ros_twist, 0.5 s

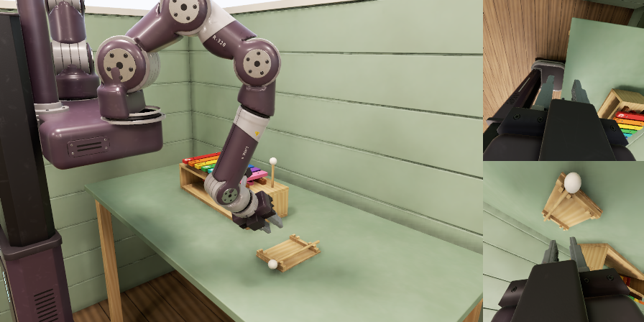R 361 -303 858, 75 4 -66, -50 69 -53, 26. L 141 444 1016, 0 0 -100, 100 -6 0, 37. Base. Camera -252 -908 1298, 61 73 -30, 77 -64 0

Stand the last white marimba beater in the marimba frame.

right_twist: {linear: {x: -0.067, y: -0.089, z: -0.040}, angular: {x: 0.95, y: 0.03, z: -0.92}}
right_gripper: {position: 0.026}
left_twist: {linear: {x: -0.001, y: -0.001, z: 0.000}, angular: {x: 0.00, y: 0.00, z: 0.00}}
left_gripper: {position: 0.037}
cmd_vel: {linear: {x: 0.000, y: 0.000}, angular: {z: 0.000}}
